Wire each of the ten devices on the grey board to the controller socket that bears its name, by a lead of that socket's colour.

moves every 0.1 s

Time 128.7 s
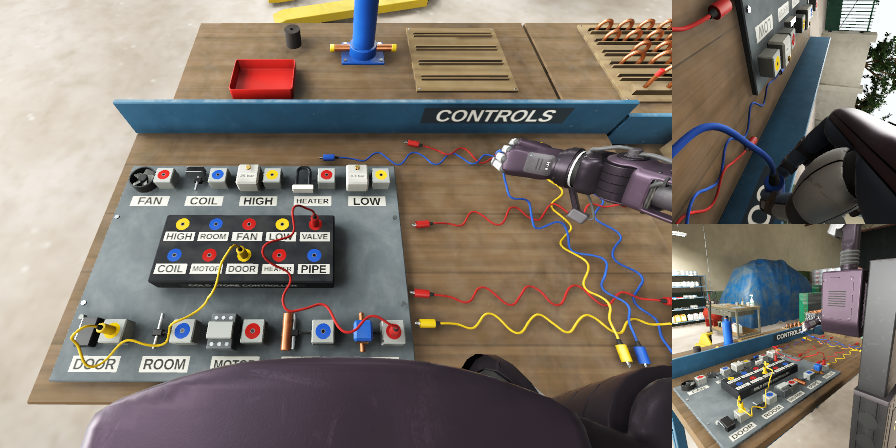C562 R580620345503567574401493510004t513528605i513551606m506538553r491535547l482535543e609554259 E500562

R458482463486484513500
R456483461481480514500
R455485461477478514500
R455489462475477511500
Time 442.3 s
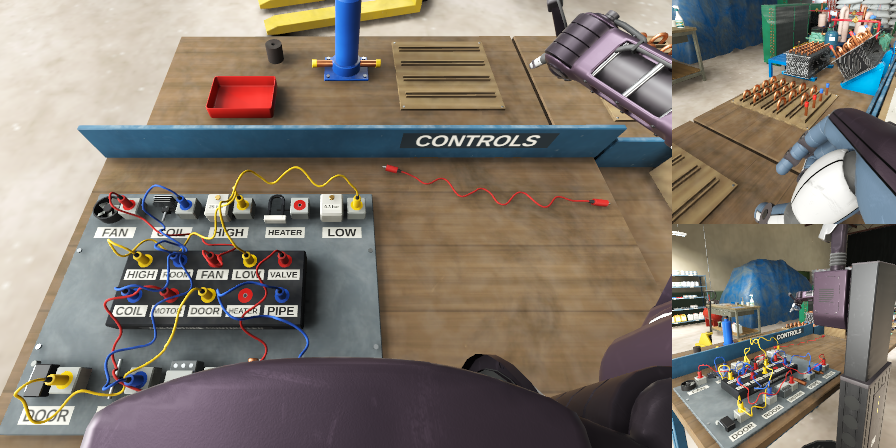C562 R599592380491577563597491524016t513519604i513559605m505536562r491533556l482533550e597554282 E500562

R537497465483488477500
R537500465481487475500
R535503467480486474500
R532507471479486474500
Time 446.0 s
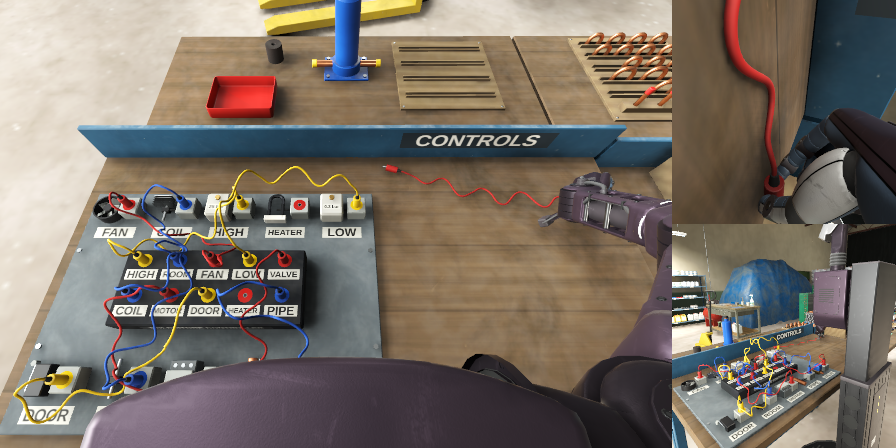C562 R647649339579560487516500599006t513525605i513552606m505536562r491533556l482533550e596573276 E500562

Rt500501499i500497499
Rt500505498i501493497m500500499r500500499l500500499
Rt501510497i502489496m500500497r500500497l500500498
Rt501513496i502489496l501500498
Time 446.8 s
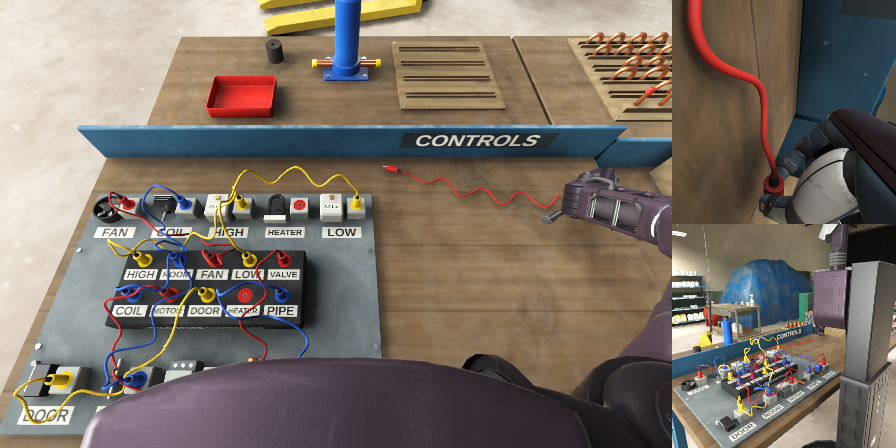C562 R646644339579560487516500599004t513526604i513550605m505537557r492533552l482534547e598570275 E500562

R489471499e512477493
R487475498m500500497r500500498l500500498e510480493
R489482499
R493490499
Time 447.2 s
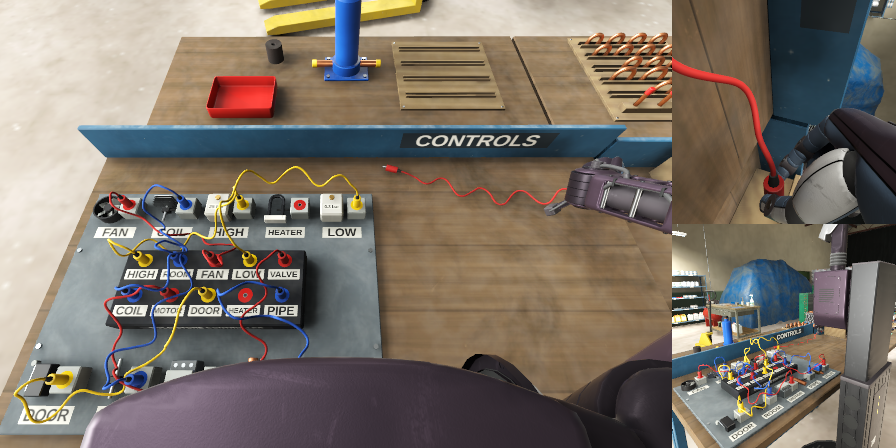C562 R642635339579560487516500599004t512526604i513550605m505537554r492533550l482534545e602563272 E500562

Rt502512496m500501498r500501498l500501498
hold
hold
hold
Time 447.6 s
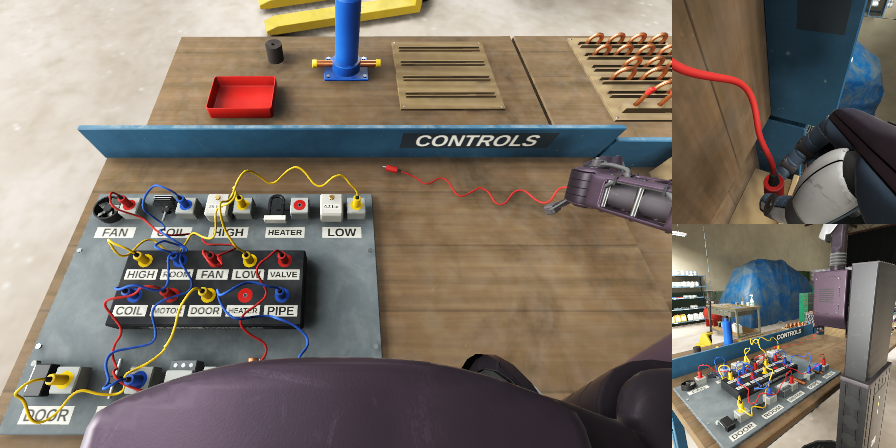C562 R642635339579560487516500599004t513527604i513550605m505538553r492534548l482535543e602562271 E500562

R497496499498497503500
R494492498496495507500t502511497r500501499
R489486497494493510500
R484480496493492511500
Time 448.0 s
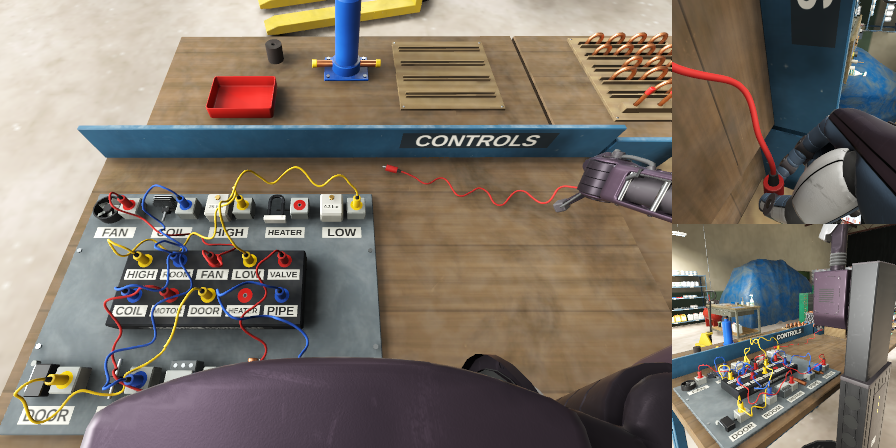C562 R639632338573567489509507599005t513527604i513550605m505538553r492535547l482535543e605558268 E500562

R477473495492491513500
R471467494492490515500
R468464493492490515500
R467464493491490515500
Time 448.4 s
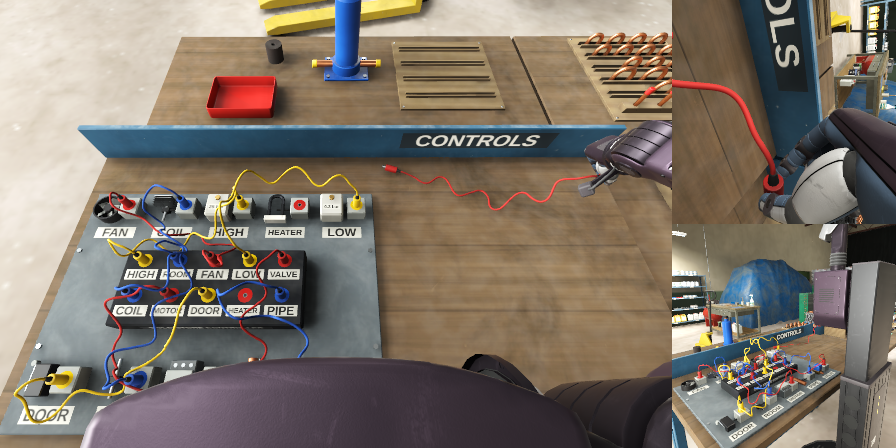C562 R627619336560579490492518598005t513527604i513550605m505538553r492535547l482535543e609550259 E500562

R464466493491490515500
R459467494491490515500
R454471494491490515500
R450477494490490515500
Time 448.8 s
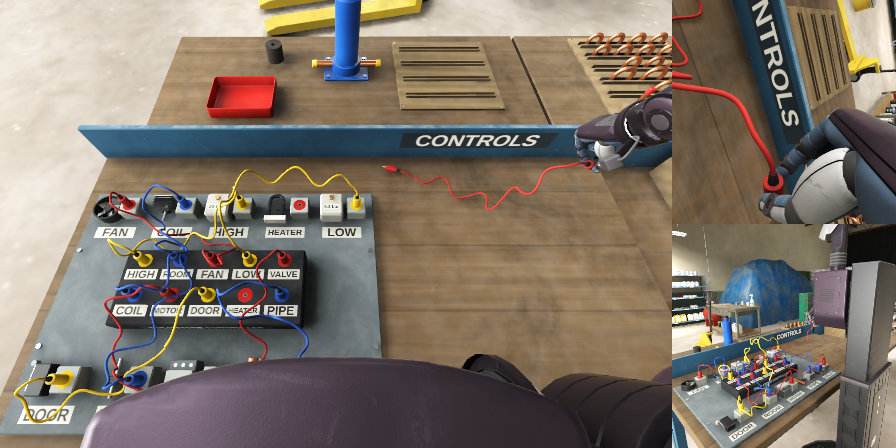C562 R609606334544589487473526593005t513527604i513550605m505538553r492535547l482535543e611547255 E500562

R445484495490489515500
R441489496490489516500e495493514
R437493497490489516500e493491519
R436496497490490516500
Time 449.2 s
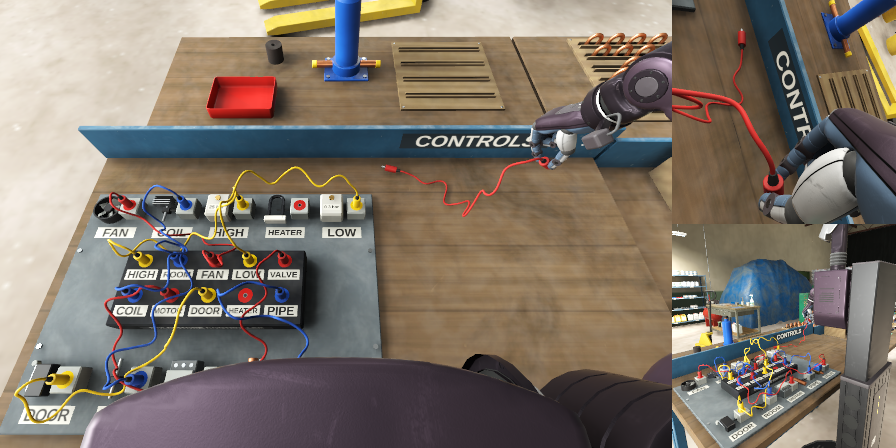C562 R585603332526595481453530583005t513527604i513550605m505538553r492535547l482535543e609544260 E500562

R436498497490490516500
R435499496490490516500
R435499497491490515500
R436498497492491514500
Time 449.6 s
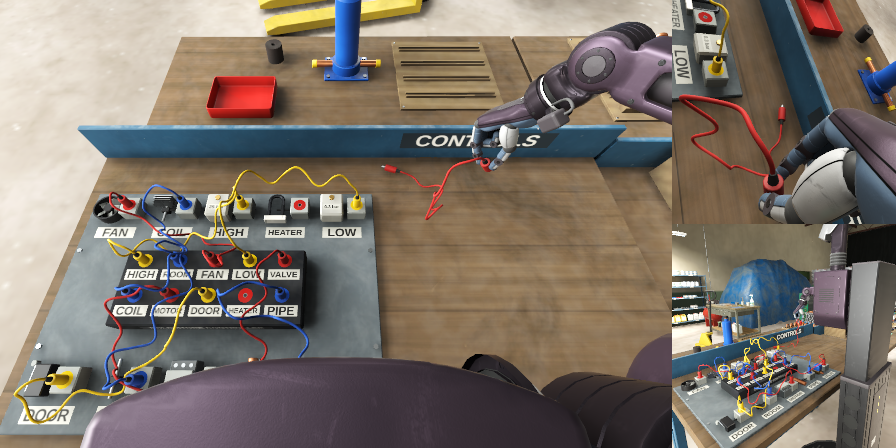C562 R558602331509595471435528571005t513527604i513550605m505538553r492535547l482535543e605543271 E500562

R435498497492491514500e481500531
R435499496492491514500e480501530
R436499497492492513500e477504531
R436499497492492512500
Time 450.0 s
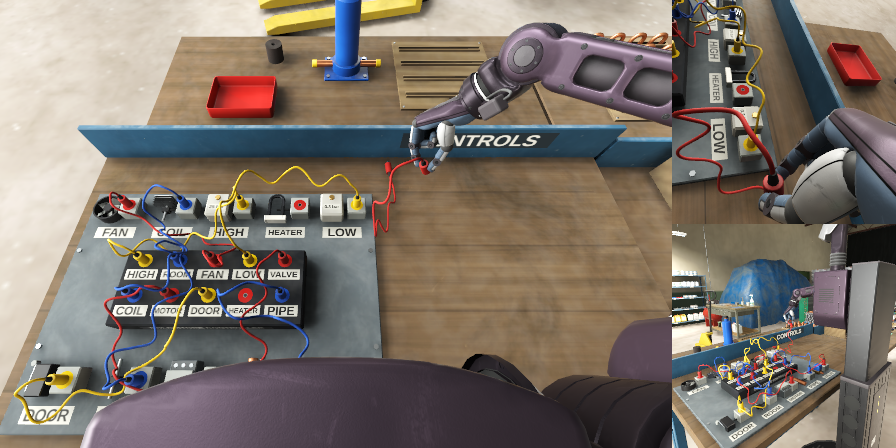C562 R531601330496592461422522559005t513527604i513550605m505538553r492535547l482535543e596544284 E500562

R436499497493492512500
R435499496494492512500
R436498496495493511500e468510527
R437499496495494510500e462510528
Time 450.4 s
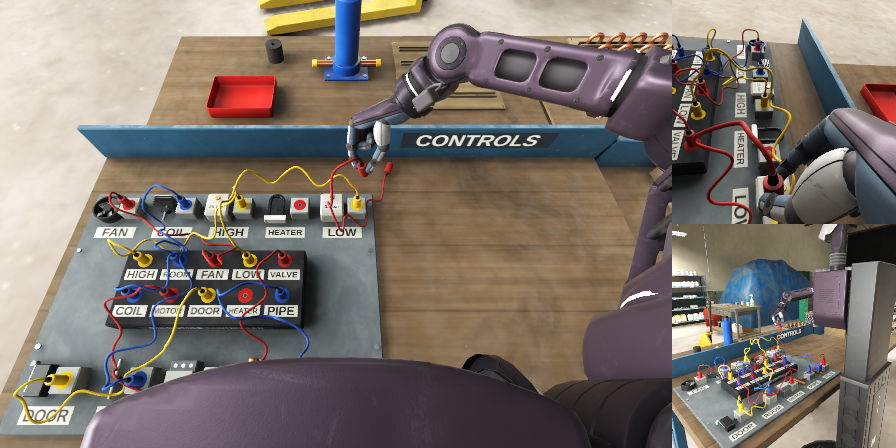C562 R505600329487587452413513548005t513527604i513550605m505538553r492535547l482535543e583548296 E500562

R436502497495494509500e460514525
R438509499495495508500e457521522
R448525503496495508500e457531517
R462540508496496507500e460538510
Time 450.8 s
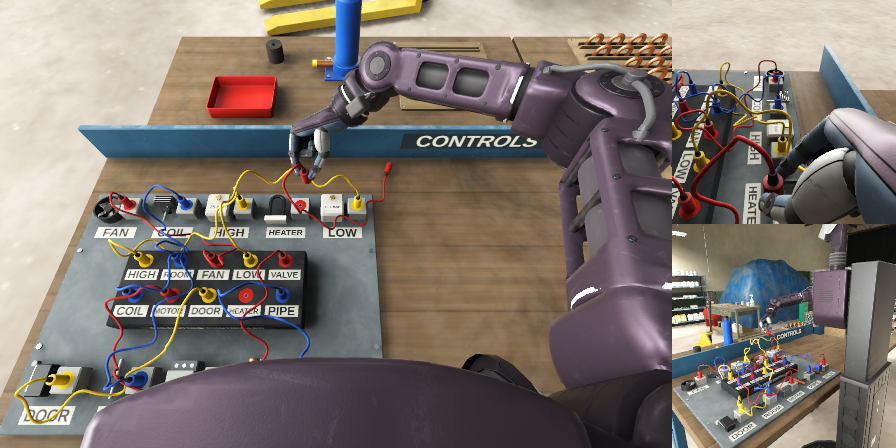C562 R482607329481581445409506540005t513527604i513550605m505538553r492535547l482535543e566557306 E500562

R478551511497497506500e466542503
R491552512498497505500e471540498
R498545509499498503500e476533496
R499534506e482522496
